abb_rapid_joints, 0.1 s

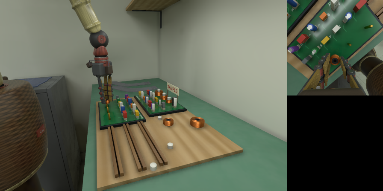R joints -20 13 38 107 0 22 56, 452 154 77, 0 0 -100, -59 -81 0, 29. Torso joints 263. Camera 511 -604 325, 16 94 -31, 98 -18 -4
MoveAbsJ [-19.9,12.7,37.9,106.9,0.1,22.5,55.6], vmax, fine, tool0;
g_MoveTo 29.2;
Set_torso [262.8];

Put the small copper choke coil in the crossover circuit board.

MoveAbsJ [-19.9,13.2,38.2,106.6,0.1,21.9,55.6], vmax, fine, tool0;
g_MoveTo 11.8;
